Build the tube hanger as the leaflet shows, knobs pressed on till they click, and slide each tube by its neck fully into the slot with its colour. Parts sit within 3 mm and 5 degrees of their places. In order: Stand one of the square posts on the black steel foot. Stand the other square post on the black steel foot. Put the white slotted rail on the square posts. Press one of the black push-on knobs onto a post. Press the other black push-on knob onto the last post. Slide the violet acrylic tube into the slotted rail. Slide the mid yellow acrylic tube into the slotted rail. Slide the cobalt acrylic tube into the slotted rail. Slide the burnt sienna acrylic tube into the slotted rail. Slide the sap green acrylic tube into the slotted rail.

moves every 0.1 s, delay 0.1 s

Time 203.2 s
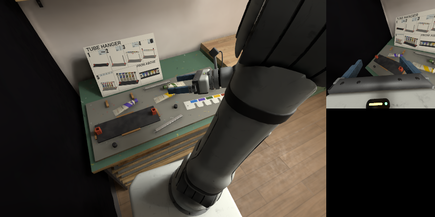C553 R508601352409536519531534589110e530514283 E482553

hold
R500502500
R500508500e500508500
R500516500e500517499
R500523500e500523500
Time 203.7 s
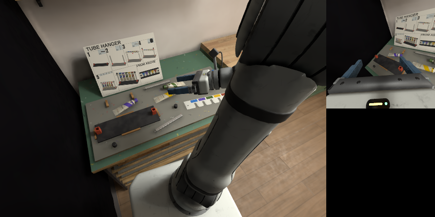C553 R508601352409536519531534589110e530513283 E482553

R500527500e502523503
R500527500e502523504
R500524500e501522501
R500522500e500522500
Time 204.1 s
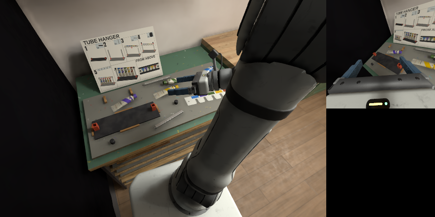C553 R508602351409536519531534589110e530513284 E482553

R500521500e499522499
R500522500e500522499
R500521500e499522499
R500521500e499522499
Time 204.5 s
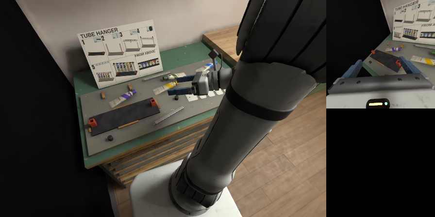C553 R508602351409536519531534589110e531513284 E482553

R500517500e497522495
R500510500e497515495
hold
hold
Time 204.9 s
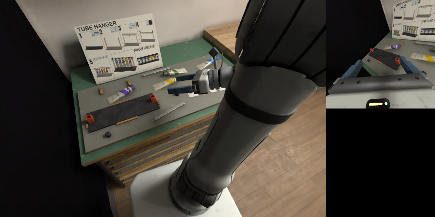C553 R508600352409536519531534589110e530514282 E482553

R500500500
hold
hold
B499500501
B496500509
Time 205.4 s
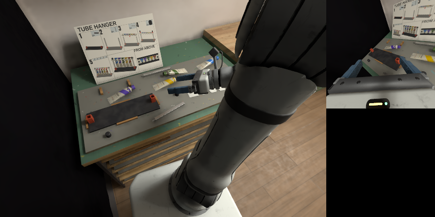C553 R508601351409536519531534589110e530514282 E482553

B491500523
B486499542
R500500499 B480499561
B475499578
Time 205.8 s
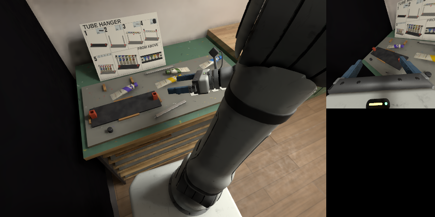C553 R508601351409536519531534589110e530514282 E482553

R499500499 B471498592
B470498604
R498500500 B470498611
B472497611
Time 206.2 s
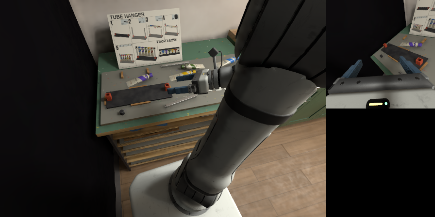C553 R507601351409536519531534589110e530514284 E482553

B475496607
B478495597
B481493577
R503500500 B487495557
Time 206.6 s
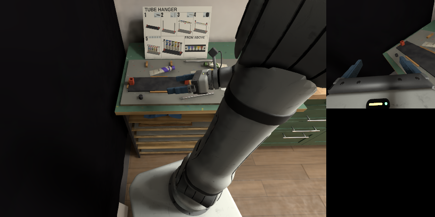C553 R507600352409536519531534589110e529514283 E482553

R500501502 B494494534
B494492509
B489492487
B481493463
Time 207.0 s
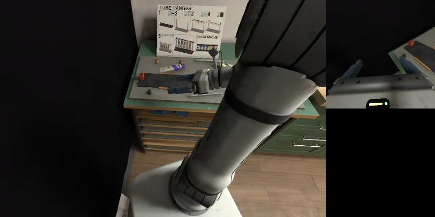C553 R508601351409536519531534589110e530514282 E482553

R501499498 B474494437
R503500500 B469495411
B465497391
R501500499 B464498379
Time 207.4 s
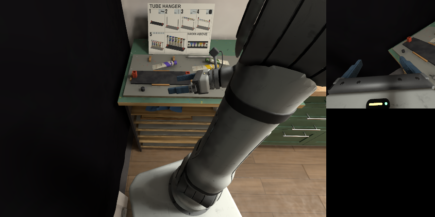C553 R508601352409536519531534589110e530514283 E482553

R501500500500501500500 B465499376
B469499380
B474500394
R499500500 B480502417
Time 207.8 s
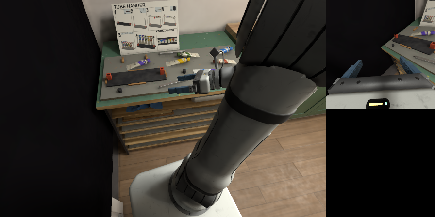C553 R508601352409536519532534588110e529514282 E482553

B489501440
R499501502 B499502459
R498501502500499500500 B507504466
B515503456
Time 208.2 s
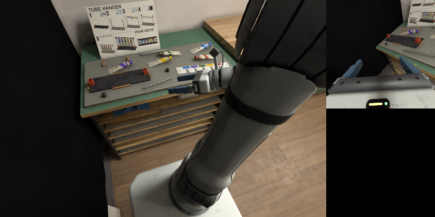C553 R508601352409536519532534589110e530514283 E482553

B522503442
B527503427
R500500500 B533501410
B537500393
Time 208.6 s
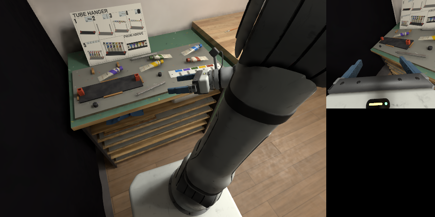C553 R508600352409536519532533589110e530514281 E482553

B539499383
R500500499 B540498377
B541495375
R502501503 B537496379
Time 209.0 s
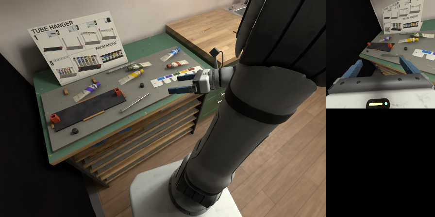C553 R508601351409536519532534589110e529514282 E482553

B532496387
B529492408
B523492431
B513494450
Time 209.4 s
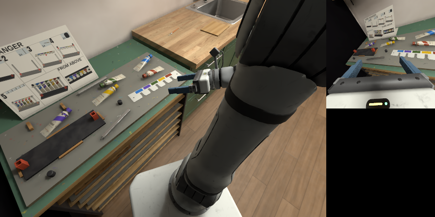C553 R508601351409536519531534589110e529514281 E482553

B507491475
R501500501
R499500500
hold
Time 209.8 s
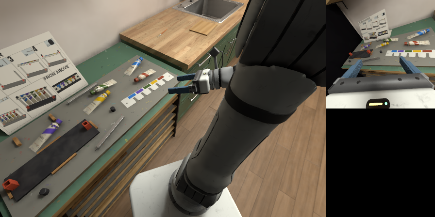C553 R508601352409536519531534589110e530514283 E482553

R500500500
hold
hold
hold
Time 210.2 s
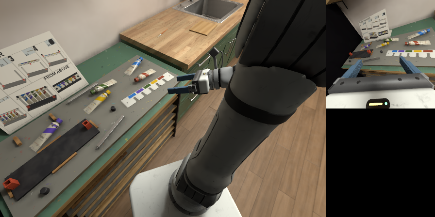C553 R508601352409536519532533589110e530514283 E482553

hold
hold
B500500500 E501500
E514498
E542495
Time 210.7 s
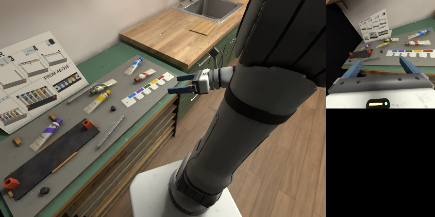C553 R509601351409536520532533589110e530514282 E483553

E575491
E600488
E606487
E590489
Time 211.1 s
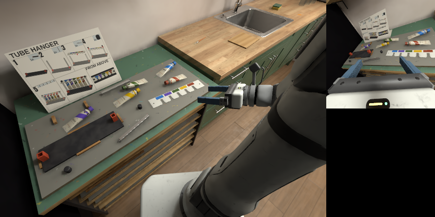C551 R549601341421536549560533573110e546515269 E502550

E559493
hold
hold
hold
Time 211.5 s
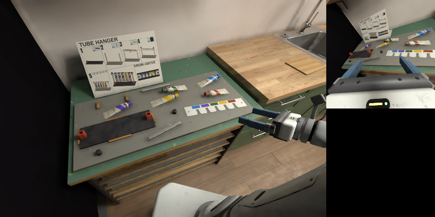C549 R570602329432536564573534559110e553515258 E514549

hold
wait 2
R493503501499496496460
R486506503498492492460
R477510505497488487460
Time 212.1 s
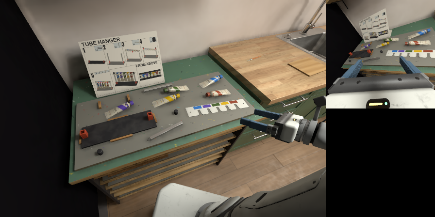C549 R569603328431539561573532561107e552515258 E514549

R471512506497484484460
R464516507497479480460
R460518508496476477460
R457520508496475475460
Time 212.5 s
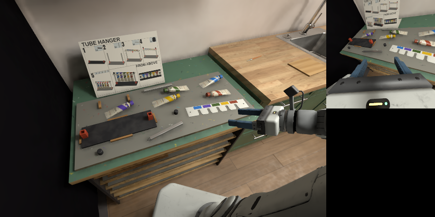C549 R557609331430558542561518577071e546515255 E514549

R457520508497475474466
R457521508499474474500
R457521508499473474500
R457521509500473474500
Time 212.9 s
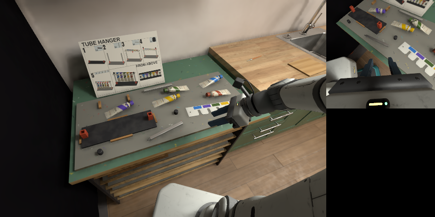C549 R539617334446582517533503594035e545515254 E514549

R456522510501473474500
R456523510502472475500
R455523511503471475500
R456522511504472476500
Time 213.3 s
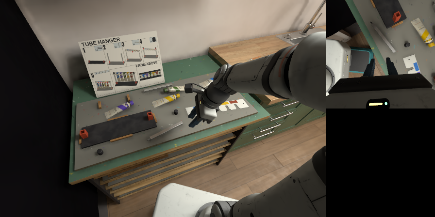C549 R522626338475597502494496600032e543515263 E514549

R458521511504474477500
R464518509504477481500
R471515508503481485500
R479511505503487489500
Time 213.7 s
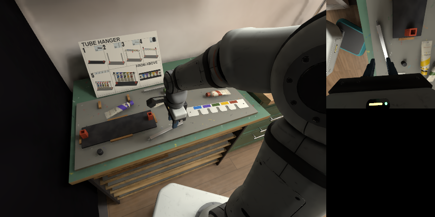C549 R508633341502600504462497592032e536517272 E514549

R486507504502491492500
R493503502
R498501501
hold
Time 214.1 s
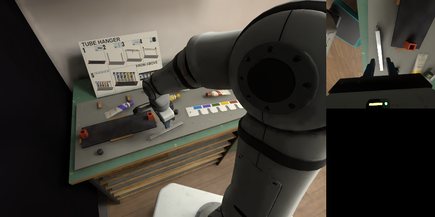C549 R501637343514599508449500586032e530519277 E514549

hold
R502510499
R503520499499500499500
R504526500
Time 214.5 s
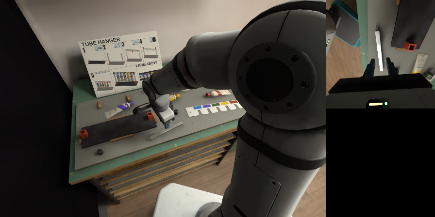C549 R502639343513599508449500586032e529520280 E514549

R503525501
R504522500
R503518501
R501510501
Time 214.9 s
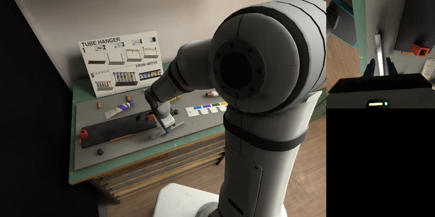C549 R503649343514599507449502586032e526522286 E514549

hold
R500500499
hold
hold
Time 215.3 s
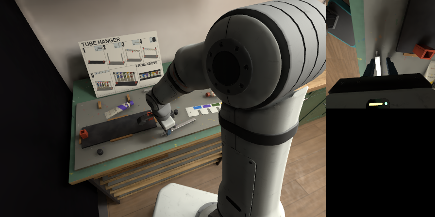C549 R503651343514599507449501586032e525522286 E514549

R499491500
R498482499
R501477500
R507479502501501499500
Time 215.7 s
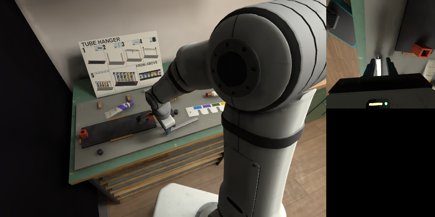C549 R503646343514599507449501586032e527521282 E514549

R520485509503502496500
R531490513504503494500
R537494515504503494500
R536494514504503494500
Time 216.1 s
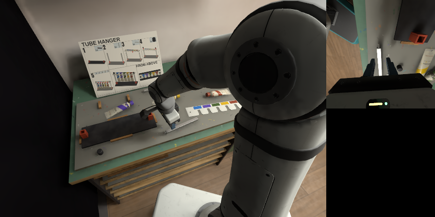C549 R512640347519598510451500587032e531520280 E514549

R529495511503503495500
R521496508502502496500
R511498505
hold
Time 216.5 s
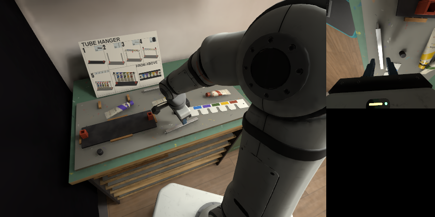C549 R522639351525596513454500589032e533519280 E514549

R500500500
hold
hold
R503510502501501499500
R506519504
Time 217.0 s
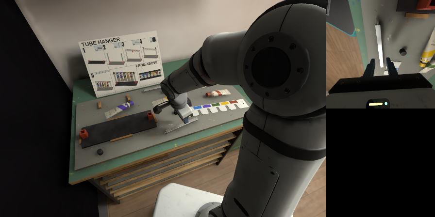C549 R523639352526596513454500589032e533520281 E514549

R508525505
R508525504
R507522503
R505518502
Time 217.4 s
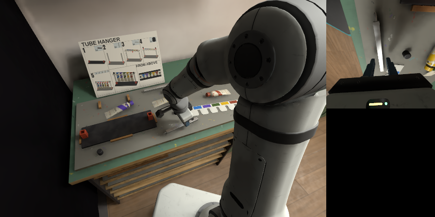C549 R526649353527595514455500589032e531523289 E514549

R503510501
hold
hold
R501501501500500499468
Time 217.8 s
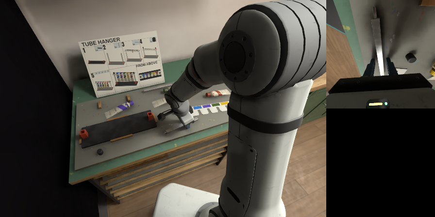C549 R527652354527595514455500589032e531523291 E514549

hold
hold
R500501501
hold
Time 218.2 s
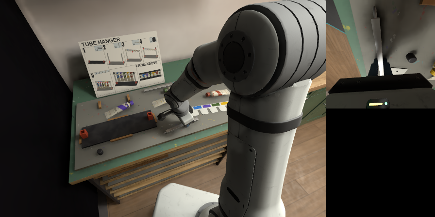C549 R527652354527595514455500589014e530524291 E514549

hold
R500499500
R500489500
R498478500500500501500
R490469499500501504500
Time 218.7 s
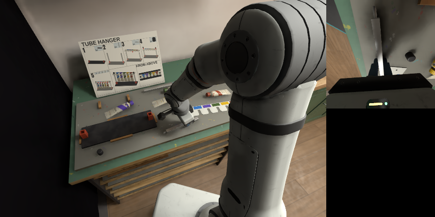C549 R527648354527595514455500589014e532522288 E514549

R479468497498502508500
R460472493494502515500
R443477489490502521500
R432480487488502527500
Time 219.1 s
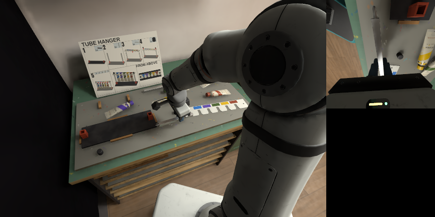C549 R512637351510599506458498591014e533519281 E514549

R428481486487501530500
R427481485487501531500
R427481485487501531500
R428481485487501531500
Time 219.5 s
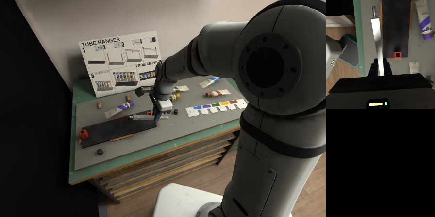C549 R484630345470595489460498592014e532520282 E514549

R429480486488500532500
R430480486488500532500
R431479487488501532500
R433479486488502532500
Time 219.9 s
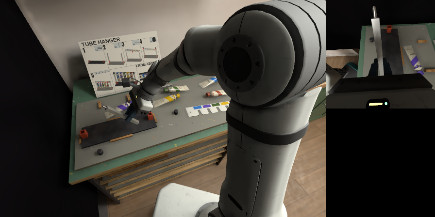C549 R455621339434571475462497592014e527523288 E514549

R436481486489502531500
R443487487489502528500
R452494490490502523500
R469506493492502515500
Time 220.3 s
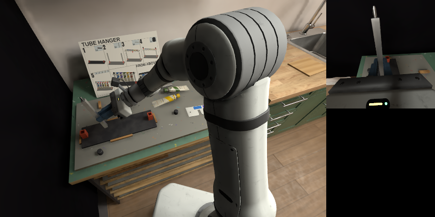C549 R434616334414541469465497594014e521527294 E514549

R485514495495501507500
R496513498
R499505499499500501500
hold
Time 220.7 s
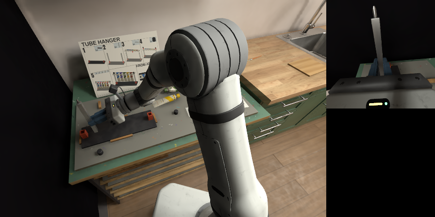C549 R428620333410530468466500594014e514532300 E514549

hold
R500500500
R495500501
R486501502
R477502503
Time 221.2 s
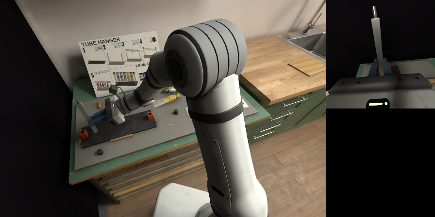C549 R427620333410530468466500594014e513533300 E514549

R470502504
R469503504
R471505504500500500500
R479507503
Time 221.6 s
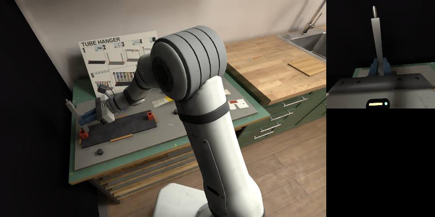C549 R415621334410530468466500594014e506537302 E514549

R489508502
R496508500
R499509500
R500507500
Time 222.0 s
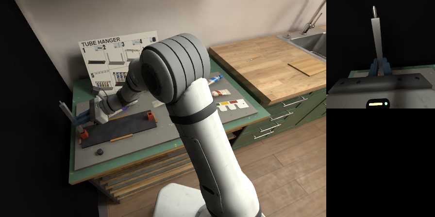C549 R411625335410530468466500594014e503539304 E514549

hold
hold
hold
R500508500
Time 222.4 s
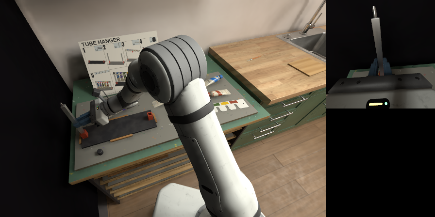C549 R411626335410530468466500594014e503540305 E514549

R500516500
R500520500
R500517500
R500509500
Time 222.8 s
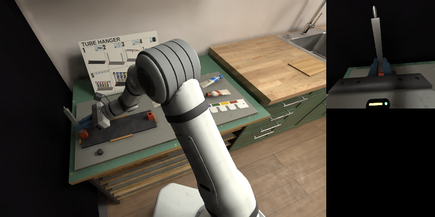C549 R411633335410530468466500594014e501543307 E514549

R500504500
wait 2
R500501500
R500502500
hold
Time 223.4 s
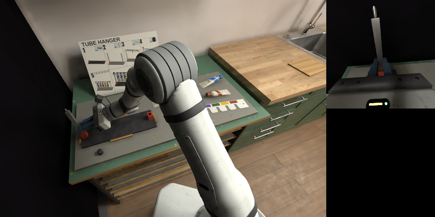C549 R411634335410530468466500594014e500544308 E514549

hold
R500503500500500500519
hold
hold
hold
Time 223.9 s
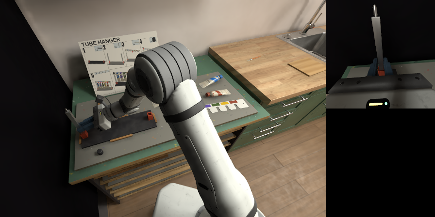C549 R411635335410530467466500594026e500545308 E514549

hold
hold
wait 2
R509496503
R518493507
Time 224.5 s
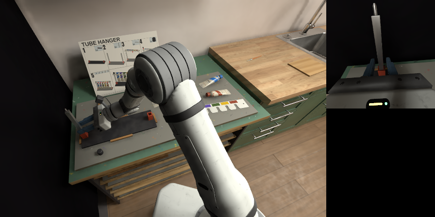C549 R411635335410530467466500594033e501544309 E514549

R525491510500500499500
R526493513500500498500
R528496522502501494500
R532498532504501489500
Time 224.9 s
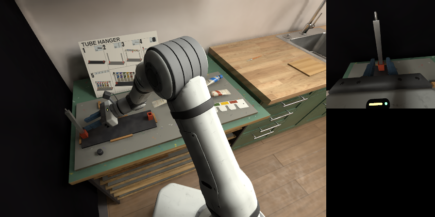C549 R419632339411531468466500594033e505542309 E514549

R537502542506500481500
R542506548507499476500
R545507553509498473500
R547508553509498471500
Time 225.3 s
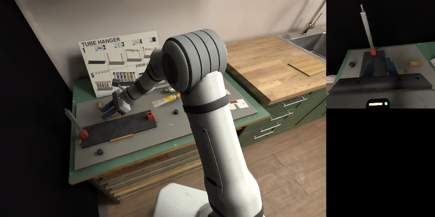C549 R434632354420553471466501594033e513539311 E514549

R547508553510499470500
R547508554510499470500
R548507554511499470500
R549507554511499469500
